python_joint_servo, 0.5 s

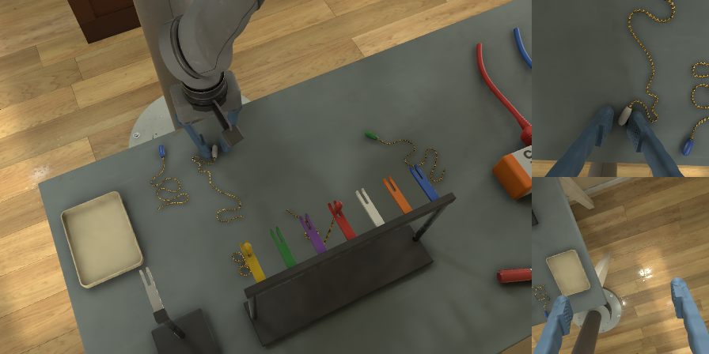R joints 97 7 70 75 32 142 66, 460 -624 287, 0 0 -100, -42 -91 0, 124. L joints 87 -18 -106 56 -111 91 25, 494 -207 14, 0 0 -100, -38 -92 0, 19. Camera 882 -420 732, -35 30 -89, 66 76 0
right.servo_j([1.698, 0.125, 1.228, 1.309, 0.565, 2.477, 1.143])
right.gripper.move(0.124)
left.servo_j([1.517, -0.319, -1.842, 0.984, -1.938, 1.584, 0.436])
left.gripper.move(0.019)

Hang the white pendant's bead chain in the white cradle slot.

left.servo_j([1.512, -0.317, -1.845, 0.982, -1.941, 1.580, 0.434])
left.gripper.move(0.008)
